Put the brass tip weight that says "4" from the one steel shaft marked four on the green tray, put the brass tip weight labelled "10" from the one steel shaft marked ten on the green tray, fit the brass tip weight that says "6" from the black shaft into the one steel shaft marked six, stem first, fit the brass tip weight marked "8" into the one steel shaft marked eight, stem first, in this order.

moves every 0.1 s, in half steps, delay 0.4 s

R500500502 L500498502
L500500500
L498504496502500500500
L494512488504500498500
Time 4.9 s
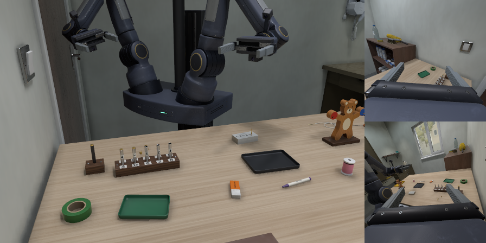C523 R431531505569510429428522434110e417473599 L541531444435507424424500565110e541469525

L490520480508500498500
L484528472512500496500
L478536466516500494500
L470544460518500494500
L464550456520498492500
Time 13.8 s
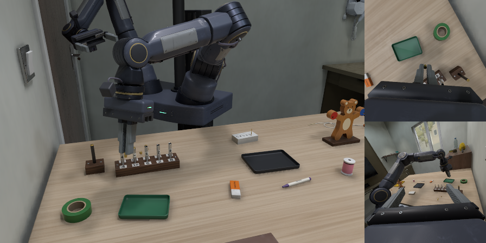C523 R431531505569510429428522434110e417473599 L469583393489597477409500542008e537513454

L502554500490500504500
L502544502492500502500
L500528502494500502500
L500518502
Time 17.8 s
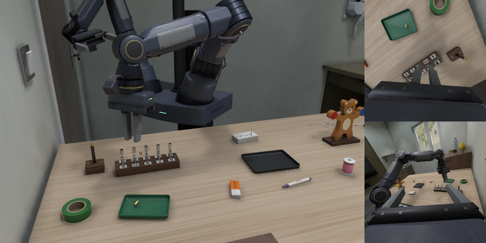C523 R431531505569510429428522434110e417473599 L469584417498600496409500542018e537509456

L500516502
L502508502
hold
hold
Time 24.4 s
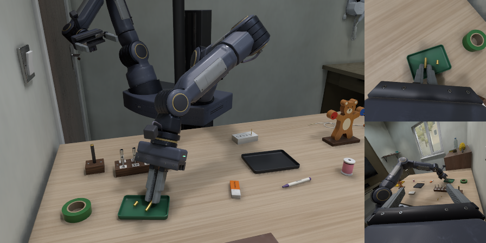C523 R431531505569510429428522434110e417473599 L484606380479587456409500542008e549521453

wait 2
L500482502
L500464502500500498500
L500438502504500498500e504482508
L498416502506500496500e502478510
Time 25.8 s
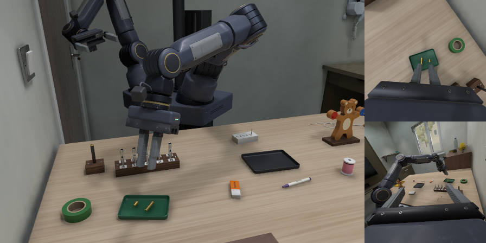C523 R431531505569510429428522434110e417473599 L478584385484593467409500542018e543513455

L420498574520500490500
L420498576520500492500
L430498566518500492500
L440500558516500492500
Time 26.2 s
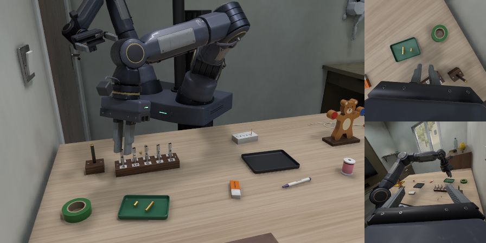C523 R431531505569510429428522434110e417473599 L464583398490597479409500542018e533513454

L452504546514500494500
L464510534510500496500
L480518520
L494524510
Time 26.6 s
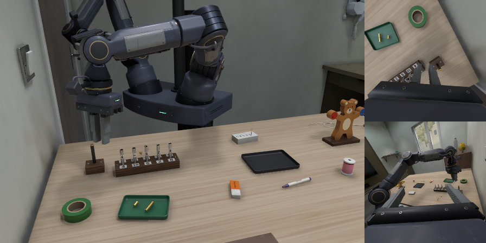C523 R431531505569510428428522434110e418473599 L447583413497600493409500542018e519515453

L502522502
L502516500
L500508500
hold
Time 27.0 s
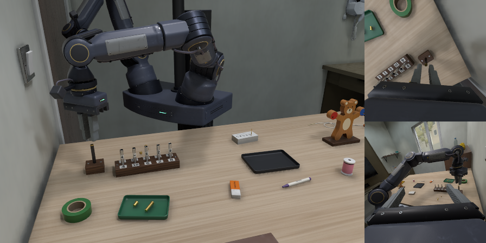C523 R431531505569510428428522434110e418473599 L439585420500600500409500542018e510518453

hold
hold
hold
hold
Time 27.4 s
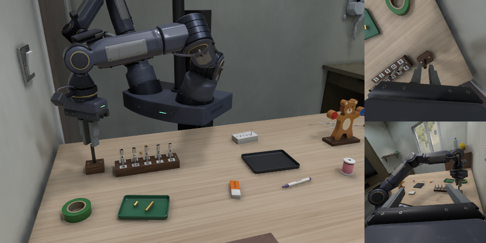C523 R431531505569510429428522434110e418473599 L439589420500600500409500542018e510519452

hold
L504500502
L504500504500500500491
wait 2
L502498502
L502498502500500500497
hold
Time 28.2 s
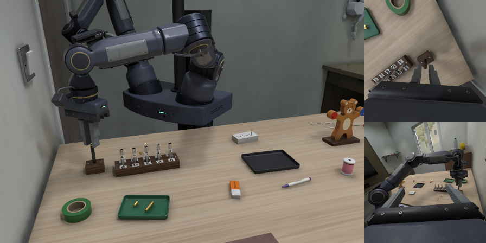C523 R431531505569510429428522434110e418473599 L439589420500600500409500542018e510519452

hold
hold
L502502502
L502506502500500500497
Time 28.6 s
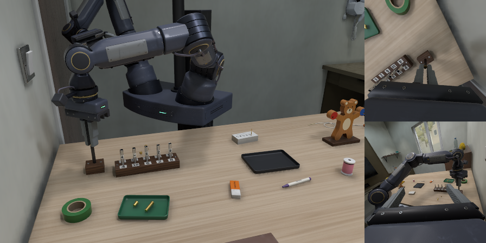C523 R431531505569510429428522434110e418473599 L439589420500600500409500542008e510519452

L502504500500500500504
hold
L502500500
L502496500
L502488502
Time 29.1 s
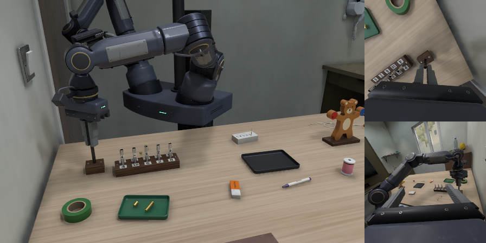C523 R431531505569510429428522434110e418473599 L439589420500600500409500542008e510519452

L502476502
L502466502
L502462500
L514462502
L530464504
L556478504
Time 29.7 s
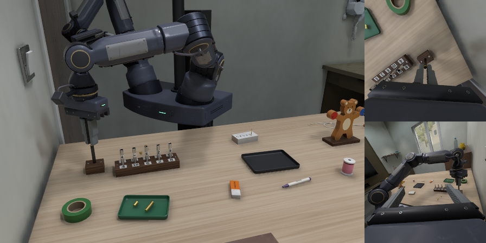C523 R431531505569510429428522434110e418473599 L439587420500600500409500542008e511518452

L580490504
L596498506
L604498508e592476512
L596498508
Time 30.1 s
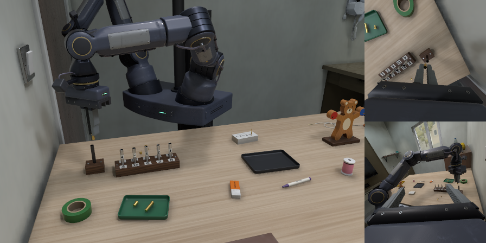C523 R431531505569510429428522434110e418473599 L442580420500600500409500542008e513515454

L582502506
L564510504
L546518504
L528524504
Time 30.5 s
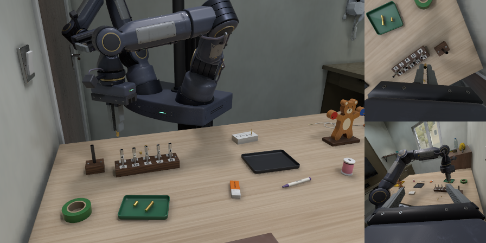C523 R431531505569510429428522434110e417473599 L463579422500600500409500542008e534508457

L516526504
L508522502
L504518502
L502510502
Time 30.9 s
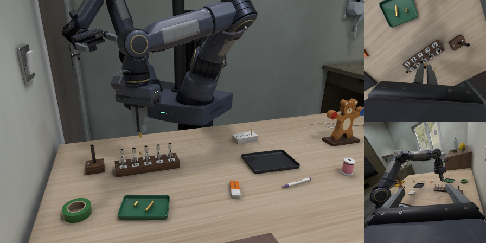C523 R431531505569510429428522434110e417473599 L474581422500600500409500542008e541506459

L500504502
hold
hold
hold
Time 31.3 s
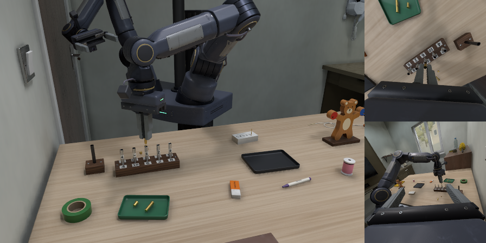C523 R431531505569510429428522434110e417473599 L476586422500600500409500542008e543507458

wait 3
L502500502
L502502502
L502504502
hold
L500502502
L500502502
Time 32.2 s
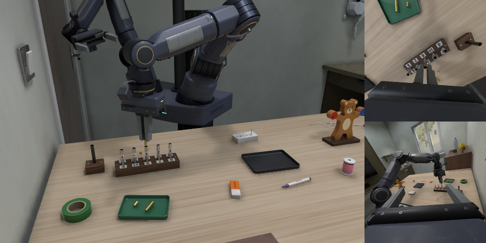C523 R431531505569510429428522434110e417473599 L476587422500600500409500542008e543507458

L500502502
L500502502
L500502502
L500504502
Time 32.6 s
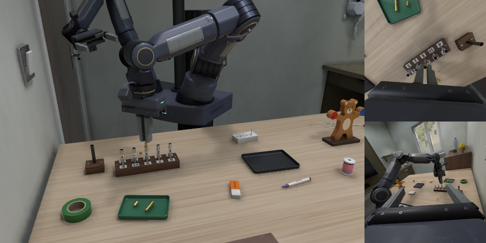C523 R431531505569510429428522434110e417473599 L476588422500600500409500542008e543508458

L500504502
L500506502
L500506502
L500506502
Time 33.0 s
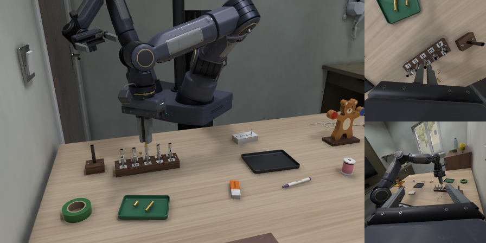C523 R431531505569510429428522434110e417473599 L476588422500600500409500542008e543508458

L502506502
L502506502
L500506502
hold
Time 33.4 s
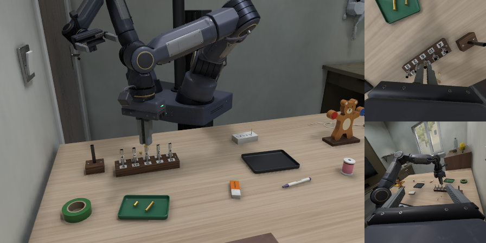C523 R431531505569510429428522434110e417473599 L476590422500600500409500542008e543508458

hold
hold
L502498502500500500510
L502498502500500500508
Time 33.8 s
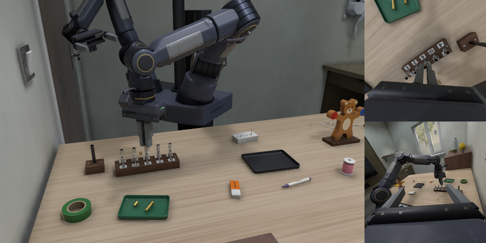C523 R431531505569510429428522434110e417473599 L476591422500600500409500542008e543509457

hold
hold
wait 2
L500490502500500500506
L500476500
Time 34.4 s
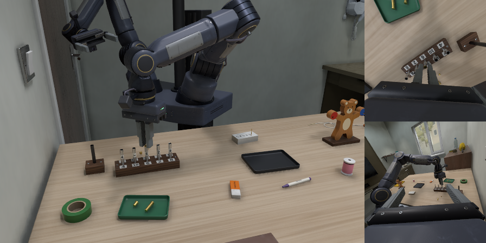C523 R431531505569510429428522434110e417473599 L476591422500600500409500542016e543509457

L500462504500504500500
L498456510502510498500
L496464520504526494500
L496480530508548490500
L496494542510564488500
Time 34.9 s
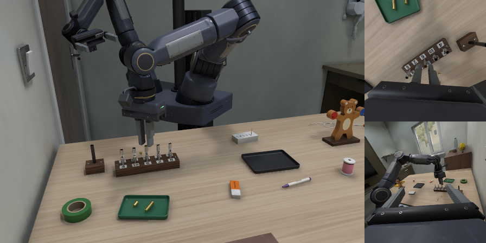C523 R431531505569510429428522434110e417473599 L476589422500600500409500542016e543507458

L494498548512570488500
L492498552512574486500e478514488
L494498550510574484500e474514488
L494500550508574484500
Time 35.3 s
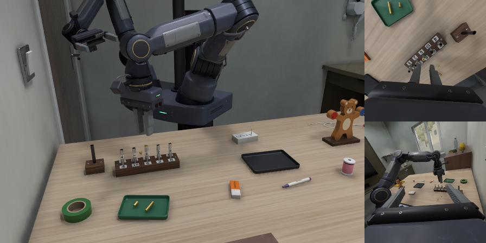C523 R431531505569510429428522434110e417473599 L476583426504600503419502559022e541506459

L494500550504574482500
L494498552500574482500
L494498552498576480500
L494500550498574482500
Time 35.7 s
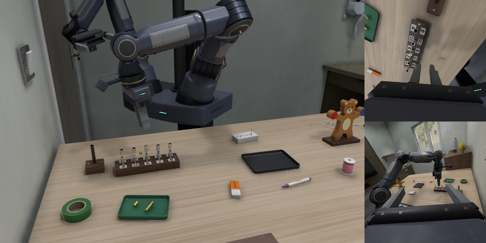C523 R431531505569510429428522434110e417473599 L474583436517598505460502591022e537508457

L494504548498576482500e468502498
L496518540494574482500e472508494
L496538526492570484500e472516490
L498556514490566488500
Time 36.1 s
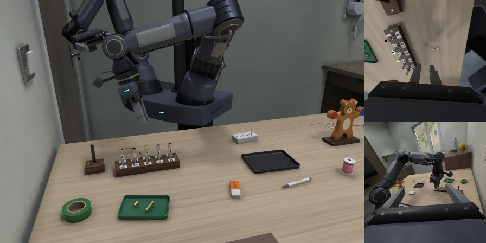C523 R431531505569510429428522434110e418473599 L473583447531595492519503598022e529507457

L500566506490562490500
L502564504490556492500
L502554504492546494500
L502538502494532496500
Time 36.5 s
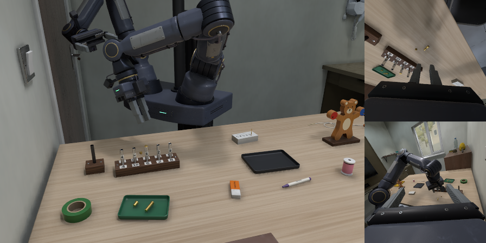C523 R431531505569510429428522434110e417473599 L472587454533590473561501579022e525508456

L500524502496520496500e494520490
L500514502498512498500e496514494
hold
L502502500
